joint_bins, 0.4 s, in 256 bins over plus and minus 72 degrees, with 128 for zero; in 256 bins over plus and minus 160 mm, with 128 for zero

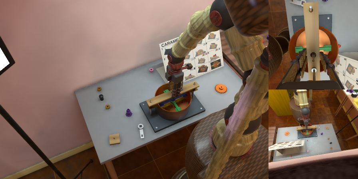R joints 4 0 44 111 0 26 -82, 432 -30 969, 0 0 -100, 98 -22 0, 42. Torso joints 313. Camera -149 565 2067, 52 -31 -79, -59 -81 -7

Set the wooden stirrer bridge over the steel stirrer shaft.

128 128 128 128 128 128 128 106 128
